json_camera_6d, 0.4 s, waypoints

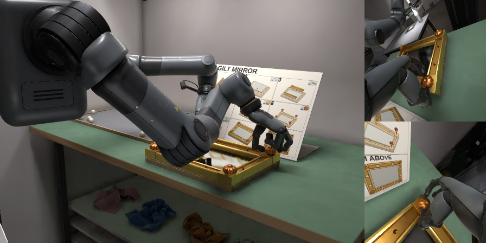R 261 91 1051, 1 97 25, 93 8 -35, 21, tips 15 21 108, 26 71 109, 6 45 63, -13 42 57. L 63 43 1231, -2 97 24, 7 -24 97, 21, tips 15 -21 108, 26 -71 109, 6 -45 63, -14 -43 56. Base. Camera 393, 1 -97 -25
{"right": {"position": [0.261, 0.091, 1.051], "rotation": [0.363, -0.236, 0.902, 0.932, 0.083, -0.353], "gripper": 0.021, "thumb": [0.015, 0.021, 0.108], "index": [0.026, 0.071, 0.109], "middle": [0.006, 0.045, 0.063], "ring": [-0.013, 0.042, 0.057]}, "left": {"position": [0.063, 0.043, 1.231], "rotation": [-0.997, -0.037, 0.065, 0.072, -0.239, 0.968], "gripper": 0.021, "thumb": [0.015, -0.021, 0.108], "index": [0.026, -0.071, 0.109], "middle": [0.006, -0.045, 0.063], "ring": [-0.014, -0.043, 0.056]}, "base": [0.000, 0.000, 0.000]}

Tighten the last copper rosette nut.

{"right": {"position": [0.265, 0.091, 1.050], "rotation": [-0.447, -0.231, 0.864, 0.895, -0.112, 0.433], "gripper": 0.027, "thumb": [0.016, 0.016, 0.107], "index": [0.027, 0.075, 0.109], "middle": [0.006, 0.044, 0.073], "ring": [-0.013, 0.040, 0.065]}, "left": {"position": [0.061, 0.041, 1.236], "rotation": [-0.723, 0.164, -0.671, -0.691, -0.178, 0.701], "gripper": 0.026, "thumb": [0.018, -0.017, 0.107], "index": [0.026, -0.075, 0.109], "middle": [0.006, -0.044, 0.073], "ring": [-0.013, -0.040, 0.065]}, "base": [0.000, 0.000, 0.000]}
